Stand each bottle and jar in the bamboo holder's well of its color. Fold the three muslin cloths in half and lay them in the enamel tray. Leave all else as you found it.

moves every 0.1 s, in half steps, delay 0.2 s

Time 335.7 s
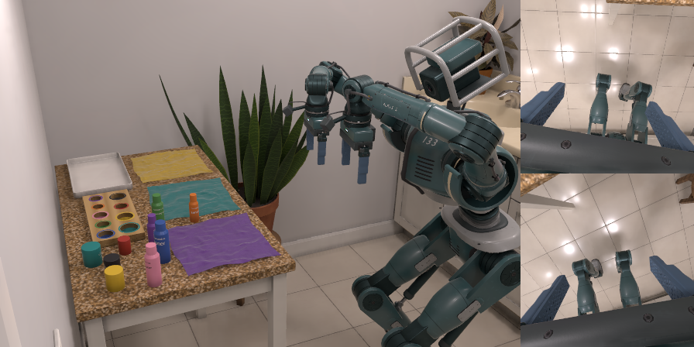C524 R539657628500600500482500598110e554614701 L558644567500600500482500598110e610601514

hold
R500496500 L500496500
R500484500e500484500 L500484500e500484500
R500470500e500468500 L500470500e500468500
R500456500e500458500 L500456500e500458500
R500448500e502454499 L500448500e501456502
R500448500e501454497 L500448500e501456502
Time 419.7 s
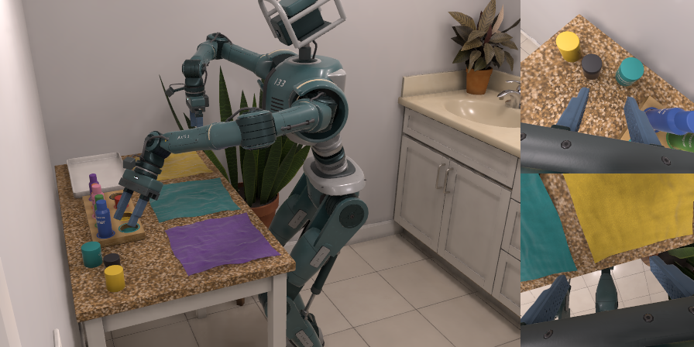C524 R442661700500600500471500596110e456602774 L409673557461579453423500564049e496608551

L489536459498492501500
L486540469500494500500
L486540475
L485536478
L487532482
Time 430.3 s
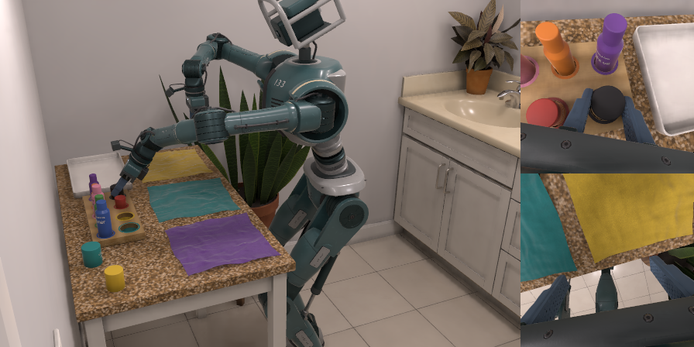C524 R442661700500600500471500596110e456602774 L384688638439579500499500600039e466618587

hold
L500502500
hold
L500504500
hold
L500500500
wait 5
L500500500500500500508
hold
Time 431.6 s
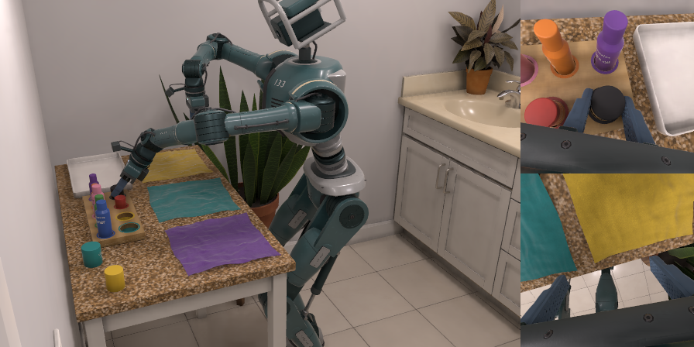C524 R442661700500600500471500596110e456602774 L384689638439579500499500600039e466619587

hold
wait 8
L503496501
L506492500
L509486501
L511482500
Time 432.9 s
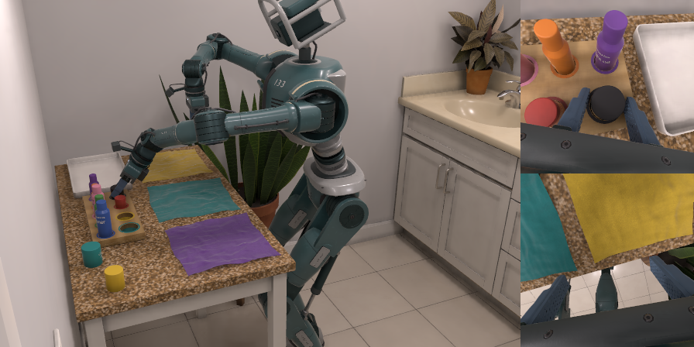C524 R442661700500600500471500596110e456602774 L384689638439579500499500600047e466619587

L515478501
L517474500
L519470499
L522468500
L525466499
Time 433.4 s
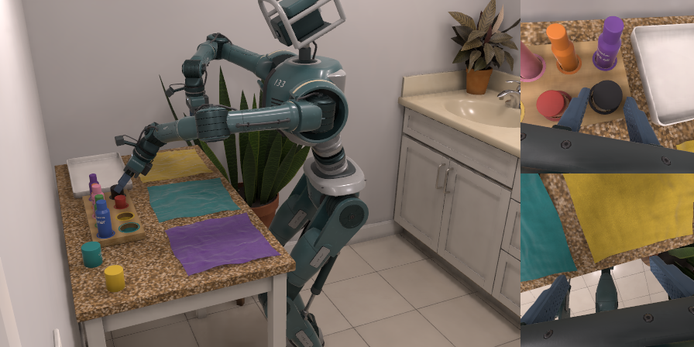C524 R442661700500600500471500596110e456602774 L387684638438579500499500600047e468615584

L528464494500498500500
L529464485e515472477
L527470469500498500500e522470468
L524478455500496500500
L522488445500494500500
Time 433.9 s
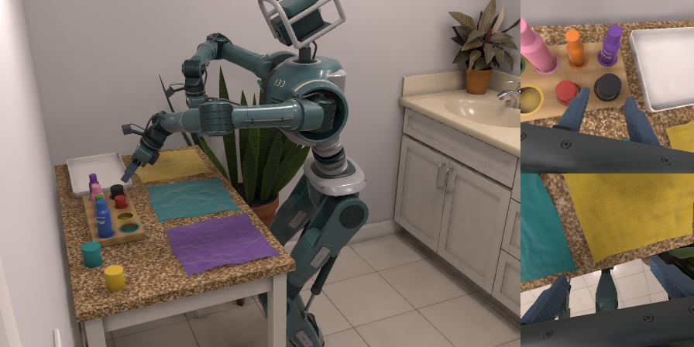C524 R442661700500600500471500596110e456602774 L394675636438579499499500600047e471609578

L520490439500494500503
L520494435499492498500
L518496434499492498500
L519498431500490500500e536494461
L517498427500488500500
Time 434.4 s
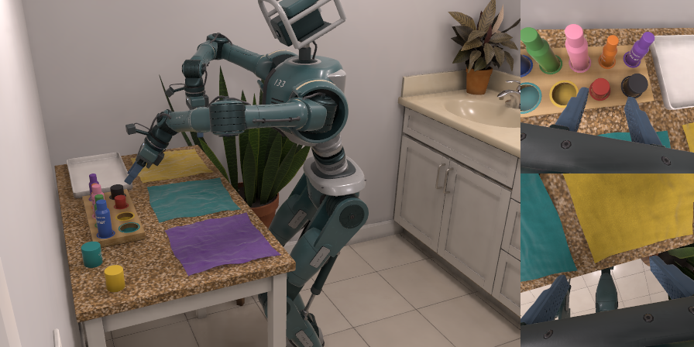C524 R442661700500600500471500596110e456602774 L400671621439579496494500600050e479606567

L517498427500488500500
L519500425500488500503
L518500423500486500500
L517500421500486500500e540498470
L517500421500486500500
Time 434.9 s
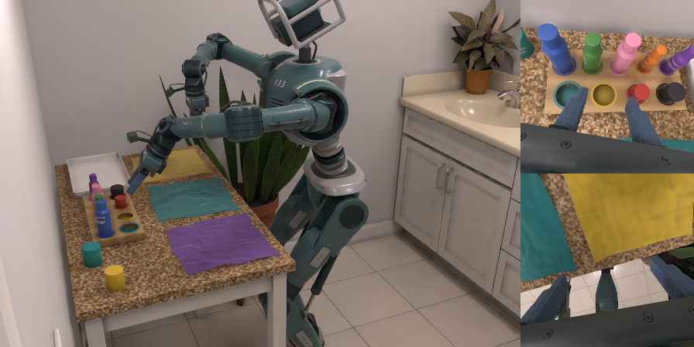C524 R442661700500600500471500596110e456602774 L405670602439579490484500599053e490606556

L518500423500486500503
L518502423499484498500
L517504421499484498500
L517504421500486500500e539504479
L517504421498486501503e536502482
